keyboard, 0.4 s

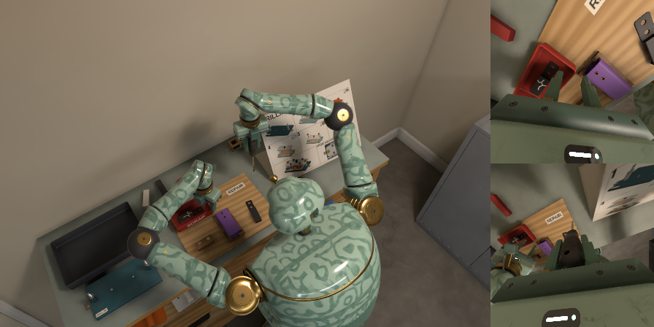R -41 1020 856, -1 100 -1, 94 1 34, 33. L -214 1196 722, -1 100 1, 85 1 -53, 36. Base. Camera 1269, -5 79 61, 100 6 0

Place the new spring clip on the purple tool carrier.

R> x33 L> d95 w3 i1 q32
